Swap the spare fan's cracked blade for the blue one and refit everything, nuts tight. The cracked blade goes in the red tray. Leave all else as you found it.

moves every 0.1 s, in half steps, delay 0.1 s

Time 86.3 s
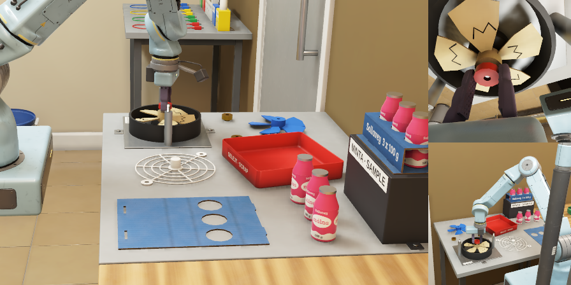C521 R474635652500600500488500401031e458527595

R496496492501518498509
R491498495500554500500e474478518
R486502503501588503500e466476535
R483500511500602500500e467480537
R486500510500608500500e470484536
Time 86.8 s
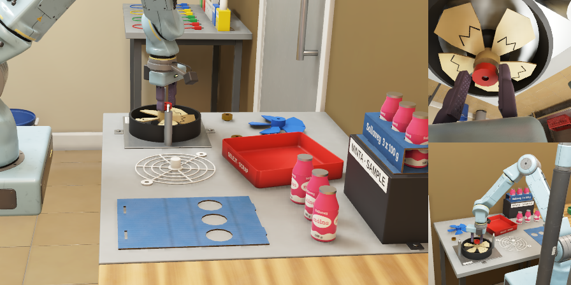C521 R471634652500600500436500423040e451523601

R488500515500610500500
R491500518500612500500
R495500519500614500500
R500500519500612500500
R504500518500612500500
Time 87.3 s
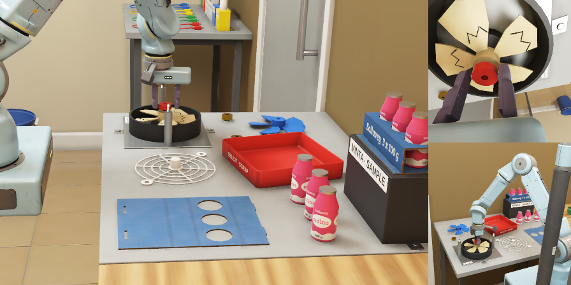C521 R469634657500600500402500520040e444520612

R508500518499612502500
R512500515499616502500
R513502511498614499500
R516500508498614499500
R519500507500614500500
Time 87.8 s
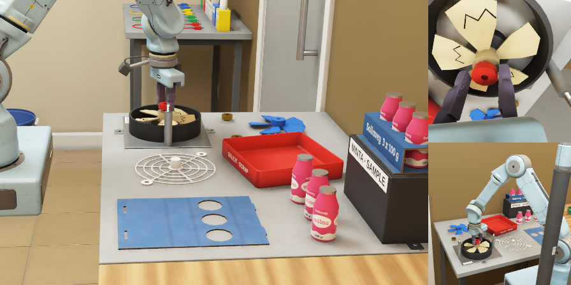C521 R473634660500600500471500596040e438520622

R519500500500612500500
R518502498499612502500
R517500493500612500500
R517500489500612500500
R512500485500612500500
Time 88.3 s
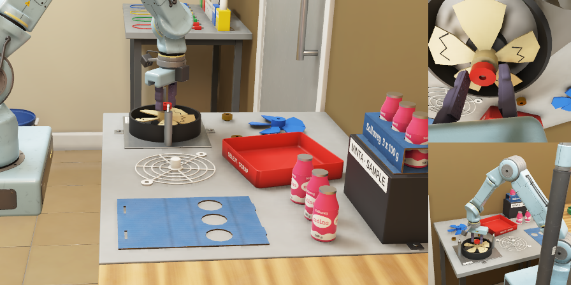C521 R478634659500600500572500570040e433522630

R510502484500610500500
R504500482500614500500
R500500481499616502500e478504524
R498500482499612502500e478504524
R493500485498612499500e473504528
